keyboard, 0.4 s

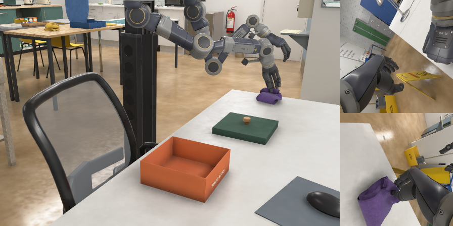R 505 460 1627, 29 92 -25, 22 19 96, 4, tips 17 36 125, 21 57 126, 4 54 127, -13 47 121, -27 49 109. L 568 331 1763, 29 94 16, -79 14 59, 46, tips 15 -17 124, 21 -77 126, 4 -77 125, -13 -78 122, -28 -80 109. Base. Camera 504, 1 34 94, 100 -2 0

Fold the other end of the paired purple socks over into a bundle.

R> a1 s1 x4 L> x1
